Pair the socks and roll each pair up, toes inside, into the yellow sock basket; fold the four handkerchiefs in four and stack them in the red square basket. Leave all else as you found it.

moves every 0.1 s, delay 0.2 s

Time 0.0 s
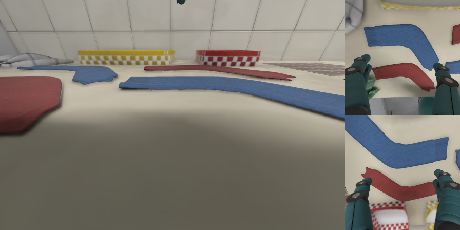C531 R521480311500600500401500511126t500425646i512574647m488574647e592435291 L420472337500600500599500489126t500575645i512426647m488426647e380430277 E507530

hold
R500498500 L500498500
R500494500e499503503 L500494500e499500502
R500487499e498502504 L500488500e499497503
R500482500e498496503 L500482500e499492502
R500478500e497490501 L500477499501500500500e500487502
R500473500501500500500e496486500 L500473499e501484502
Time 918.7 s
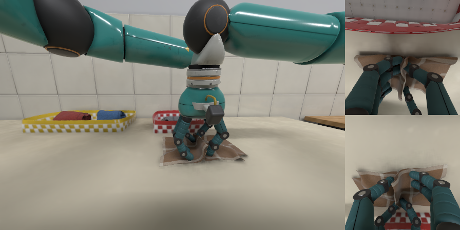C512 R513532310503599516400504494033t500474646i512522645m488525647e586477304 L514534333497599484600504508000t500508643i512492644m488492645e453473303 E497512

R495503500i500510503
R496503500i500510503
Ri500510503
Ri500511503
R499503500
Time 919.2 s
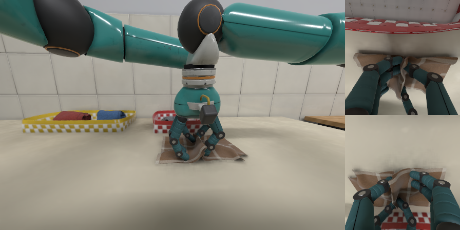C512 R514537315503599516400504494033t500474646i512523646m488525647e587482309 L517539337497599484600504508000t500508643i512492644m488492645e456477308 E497512

Ri500512503
R500500500i500512503
R501498500i500512503
R502497501t500501500i500505501m500499500
R504495501t500504499i500494498m500497499
R505492501t500509498i500487497m500493499
R506491501t500503500i500495499m500497500
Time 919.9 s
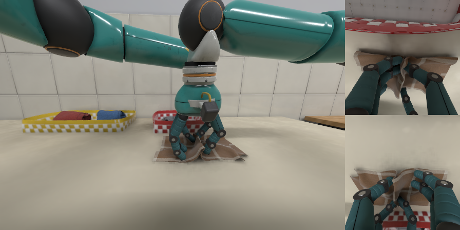C512 R512531310503599516400504494037t500474646i512532648m488525647e585477304 L514534333497599484600504508000t500508643i512492644m488492645e453473303 E497512

R506492501t500499500i500499500m500500501
R506494501t500503499i500497499m500497499
R506496501t500499500i500497500m500499500
R506498501t500500501m500499500
R505500501m500501500
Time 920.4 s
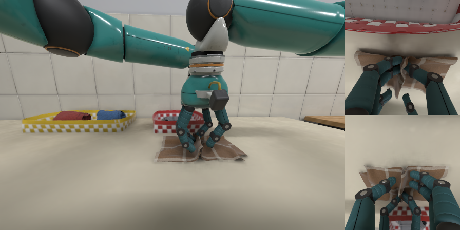C512 R515527310503599516400504494025t500479644i512522646m488520646e588474303 L514534333497599484600504508000t500508643i512492644m488492645e453473303 E497512

R503502501m500501500
R502504500
hold
hold
hold
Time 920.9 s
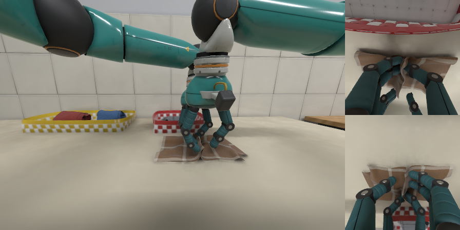C512 R517528311503599516400504494026t500478646i512521646m488521646e590474303 L514534333497599484600504508000t500508643i512492644m488492645e453473303 E497512

R500501500
R500503500
R500504500
R500504500
R500504500 L500500500
R499504500
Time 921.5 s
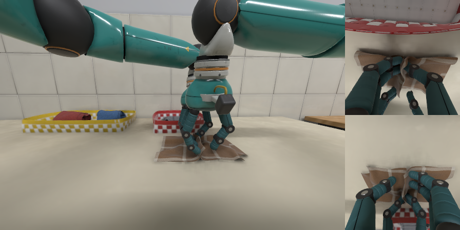C512 R517529311503599516400504494026t500478646i512521646m488521646e590475302 L514534333497599484600504508000t500508643i512492644m488492645e453473303 E497512

R499504500
R500504500
R500504500
R500504500
R500504500
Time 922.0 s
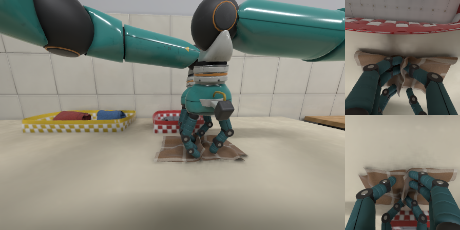C512 R517531311503599516400504494026t500478646i512521646m488521646e590476302 L514534333497599484600504508000t500508643i512492644m488492645e453473303 E497512

R500504500
R500500500i500501500
hold
hold
hold
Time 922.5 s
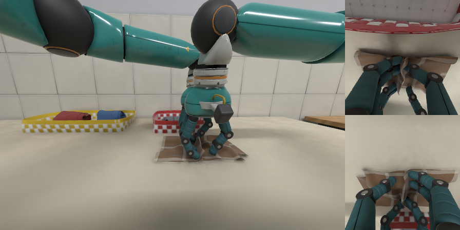C512 R517532311503599516400504494025t500478646i512520646m488521646e590477302 L514534333497599484600504508000t500508643i512492644m488492645e453473303 E497512

hold
Ri500501501
Rt500502500i500499501m500498501
Rt500504499i500499500m500498500
R499500500t500502500i500499500m500499500
R498501500500500501500t500502499i500498499m500498499
R498501500t500506498i500495499m500495499
R498500500500500501500t500503500i500496500m500496500
R498500500t500502500i500499500m500498500
R498500500500500501500t500499501i500500501
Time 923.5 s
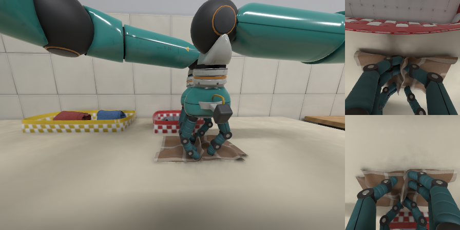C512 R516532311502599516400503494019t500482645i512518646m488518646e590477302 L514534333497599484600504508000t500508643i512492644m488492645e453473303 E497512

R498500500t500501500m500499500
R498500500500500501500t500504499i500497499m500496499
R497500500500500501500t500503500i500496500m500496500
Rt500502499i500497499m500498499
Rt500499501i500500501m500500501
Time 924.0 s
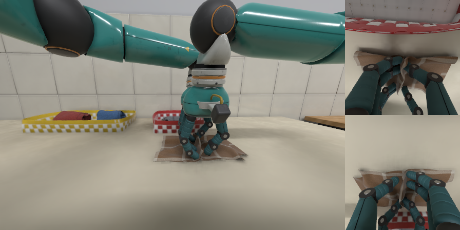C512 R515532311501599516400502494013t500485645i512516646m488515646e589478302 L514534333497599484600504508000t500508643i512492644m488492645e453473303 E497512

Rt500500501
Rt500504499i500498499m500497499
Rt500504500i500496500m500496500
Rt500504500m500496500
Ri500497501m500497501
Rt500503501i500496501m500496501
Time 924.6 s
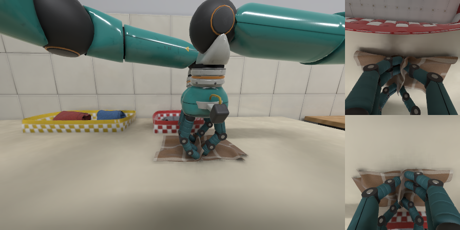C512 R515532311500599516400501494004t500490645i512511646m488510646e589478302 L514534333497599484600504508000t500508643i512492644m488492645e453473303 E497512

Rt500504500i500495500m500495500
Rt500505500i500494500m500494500
Rt500506499i500493499m500493499
Rt500501499i500493499m500492499
Rt500507497i500494497m500494497
Rt500513494i500491495m500490495
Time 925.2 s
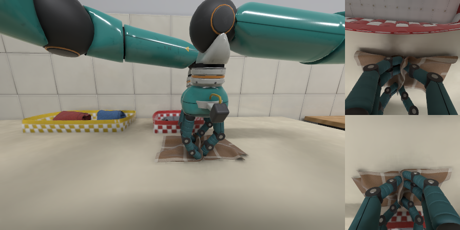C512 R515532311500599516400501494000t500491647i512508648m488507648e589478302 L514534333497599484600504508000t500508643i512492644m488492645e453473303 E497512

Rt500518492i500488494m500488493
Rm500487494
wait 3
R500495500500502502500 L500494500500503499500
R500490500500504503500 L499488500500506497500
R500487500500504502500 L499486500500505497500
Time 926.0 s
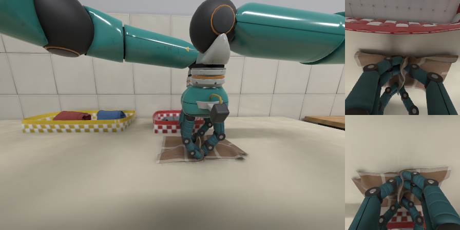C512 R515532311500599516400501494000t500491646i512507647m488506648e589478302 L514534333497599484600504507000t500508643i512492644m488492645e453473303 E497512

R499487500 L499487500
R499487500 L500487500
R500487500499500499500 L500486500
R500486500 L500486500
R499486500 L499487500
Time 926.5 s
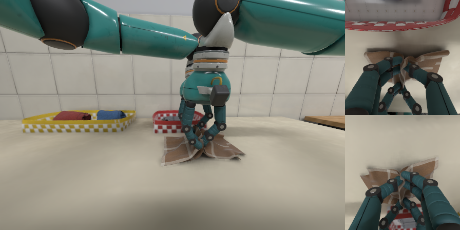C512 R515525311498599516400499498000t500492646i512505647m488506648e590475302 L514527333499599484600501501000t500508643i512492644m488492645e451470304 E497512

R498486500 L498487500500499499500
R498486500500499499500 L498486499
R497486500 L496485499
R496485500500499500500 L496485499500499500500
R496484499500498500500 L495484499
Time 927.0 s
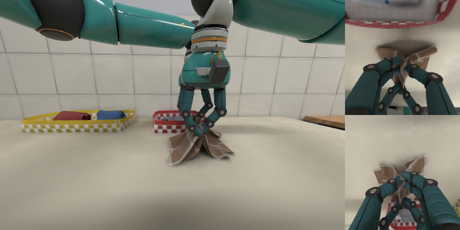C512 R514518310499599515400500497000t500492646i512505647m488506648e588471303 L513519332500599484600500502000t500508643i512492644m488492645e450466304 E497512

R496484498 L494484499500498500500
R495484498500498500500 L493484499500498500500
R495484499500498500500 L493484498500498500500
R495484499500498500500e496480500 L494483498500498500500
R495484499500498500500e498475499 L494484499500498500500
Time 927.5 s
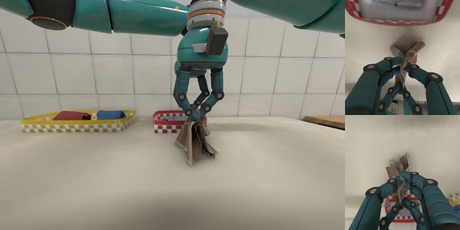C512 R511509310499599515400500494000t500492646i512505647m488506648e586466304 L510511332501599484600500505000t500508643i512492644m488492645e446462304 E497512

R495483499500498500500 L494484499500498500500
R495485499500498500500 L493485499499497500500
R496485501500496500500 L493485500500496500500
R498487501500494500500 L493488500500495501500
R499489502500493500500 L493489500500493500500
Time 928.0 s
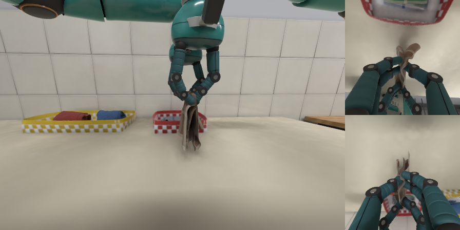C512 R511505314498599516400500490000t500492646i512505647m488506648e586462309 L509507336502599484599500510000t500508643i512492644m488492645e445462308 E497512

R501491503500491500500 L493491501500491500500
R502493504500489500500 L493493503499489500500
R503495505500487500500 L493494503499487500500
R503496506500486500500 L494495503500486500500
R503496507500486500500 L494496503500486500500
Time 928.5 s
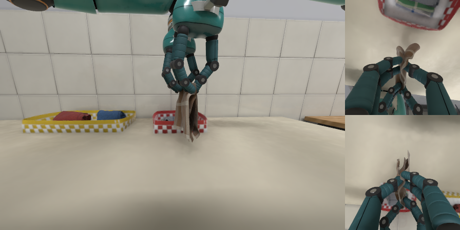C512 R512500315496599515404500473000t500493646i512505647m488506648e586460309 L506502336504599484596500526000t500508643i512492644m488492645e442459308 E497512

R504496507500486500500 L493496502500486500500
R504495507500487500500 L493496502500486500500
R503495507500487500500 L493495502500486500500
R503496507500486500500 L494495502500486500500
R503496508500486500500 L494496501500486500500
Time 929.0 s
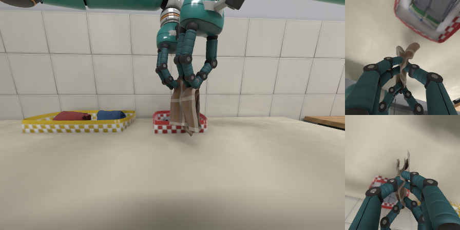C512 R513497319492599513414500450000t500493646i512505647m488506648e590461308 L502499338508599486586500551000t500508643i512492644m488492645e437458307 E497512

R503496508500486500500 L494496501500486500500
R503496509500486500500 L494496501500486500500
R503497510500486500500 L495497502500486500500
R503498511500486500500 L495497503500486500500
R503498511500485500500 L496498502500486500500
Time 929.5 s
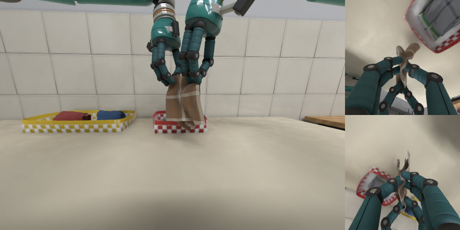C512 R515495323488599511430499429000t500493646i512505647m488506648e591462307 L499497338511599489570500571000t500508643i512492644m488492645e432456306 E497512

R503499511500485500500 L496499502500485500500
R502500512500485500500 L496499503500485500500
R502500513500485500500 L496500503500485500500
R502500513501485500500e500499500 L497500503500485500500
R502500513501486500500 L497499502500485500500
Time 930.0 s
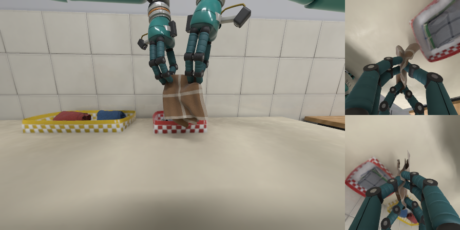C512 R516495329486599507452499412000t500493646i512505647m488506648e592464307 L497496340514599493548500588000t500508643i512492644m488492645e428456306 E497512

R502499513500486500500 L498499502500486500500
R502499513500485500500 L498499502500486500500
R501500513500485500500 L498500502500485500500
R500500513500485500500 L498499502500485500500
R500500514500485499500 L499499502500485500500
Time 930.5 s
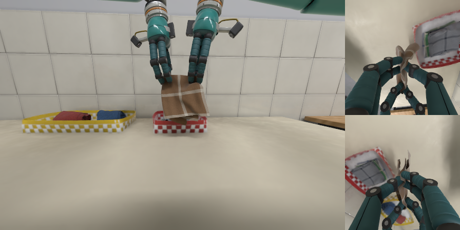C512 R517494336484599503478500402000t500493646i512505647m488506648e591464308 L496496341515599497523500597000t500508643i512492644m488492645e426455305 E497512

R501500514500485499500 L500499502500485500500
R500500512500486500500 L500500502500486500500
R500500508501492500500 L499500501500492500500
R500500503501497500500 L499500500500497500500
R500500500 L500500500
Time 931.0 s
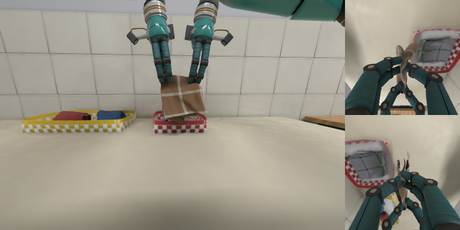C512 R517494343484599499504499400000t500493646i512505647m488506648e586465309 L495496342515599501496500600000t500508643i512492644m488492645e424454304 E497512

hold
hold
hold
hold
hold
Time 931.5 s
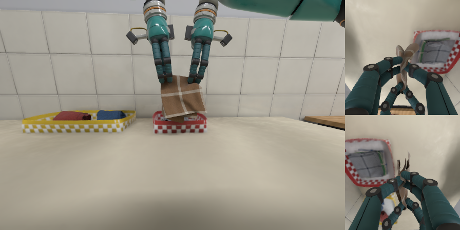C512 R517494343484599499505500400000t500493646i512505647m488506648e586465309 L495496342515599501495500600000t500508643i512492644m488492645e424454304 E497512

hold
hold
hold
hold
hold
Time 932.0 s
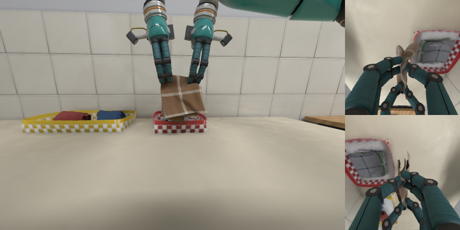C512 R517494343484599499505500400000t500493646i512505647m488506648e586465309 L495496342515599501495500600000t500508643i512492644m488492645e424454304 E497512

hold
hold
R500505496 L500504496
R501509491 L500509491
R501511489 L500512489
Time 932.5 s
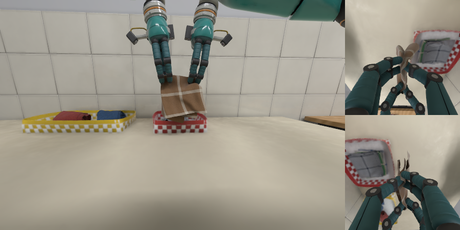C512 R517494343484599499505500400000t500493646i512505647m488506648e586465309 L495496342515599501495500600000t500508643i512492644m488492645e424454304 E497512

R500511490 L500512490
R500512491 L500512491
R501512492 L500512493
R501512495 L500512495
R500513498 L500512497
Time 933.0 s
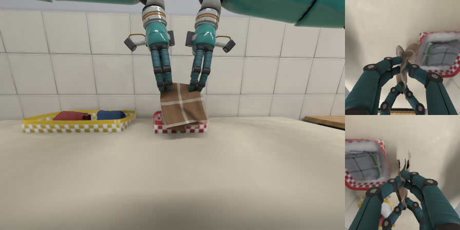C512 R517500338485599499505500400000t500493646i512505647m488506648e589468308 L495502337515599501495500600000t500508643i512492644m488492645e421456304 E497512

R500512501 L500512501
R500511503 L500511504
R500510506 L500510506
R499509509 L499509509
R499507511 L499507511
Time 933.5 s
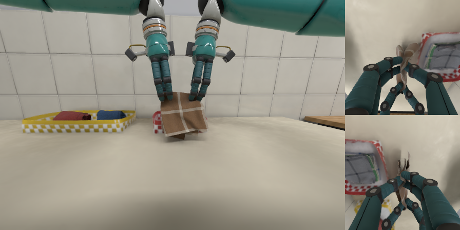C512 R517507338485599499505500400000t500493646i512505647m488506648e591472308 L495508337515599501495500600000t500508643i512492644m488492645e420460305 E497512

R500506512 L499506512
R500506513 L500505513
R500506513e497499501 L500505513
R500506513 L499506513
R500505513 L499506513
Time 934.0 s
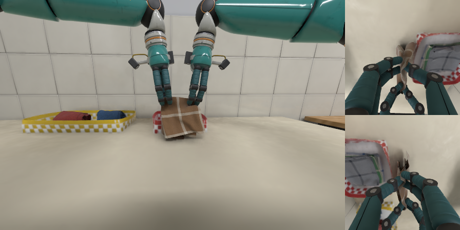C512 R517510344484599499505500400000t500493646i512505647m488506648e588474309 L495512343515599501495500600000t500508643i512492644m488492645e422462305 E497512

R499506512 L499506512
R499506512 L500506512
R500506511 L500506512
R500506511 L499506511
R500507511 L499506511
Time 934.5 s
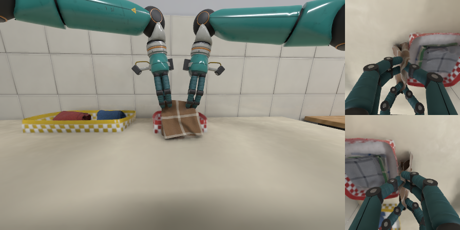C512 R517513351484599499505500400000t500493646i512505647m488506648e586474310 L495515350515599501495500600000t500508643i512492644m488492645e425464306 E497512

R499507511 L500506511
R499506511 L500506511
R500506511 L499506511
R500505511 L499505511
R499505511 L500504511
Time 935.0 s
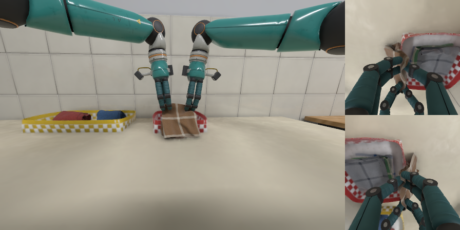C512 R516517357484599499505500400000t500493646i512505647m488506648e582475311 L494519356515599501495500600000t500508643i512492644m488492645e429466307 E497512

R499504511 L500503512
R500504511 L499503511501500500500
R500503511501500500500 L499502511
R500502511 L499502511501500500500
R500501511 L500501511501500500500
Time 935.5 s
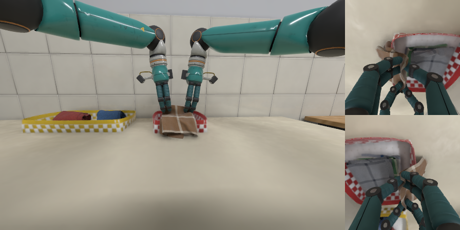C512 R516519363484599499505500400000t500493646i512505647m488506648e578476312 L494521362515599501495500600000t500508643i512492644m488492645e433467308 E497512

R500502511501500500500 L500501511
R499502511 L500501511501500500500
R499501511 L500502511
R499501511501500500500 L499502512501500500500
R500502511 L499502512501500500500
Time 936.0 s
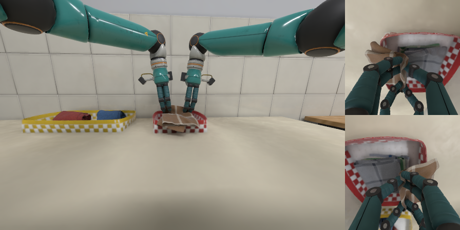C512 R516520369484599500505501400000t500493646i512505647m488506648e574476313 L494522368515599502495499600000t500508643i512492644m488492645e438468308 E497512

R500502511 L499501512502500500500
R499501511501500500500 L500501511
R499501511 L500501511
R500501510 L500501510
R500501506 L500500506
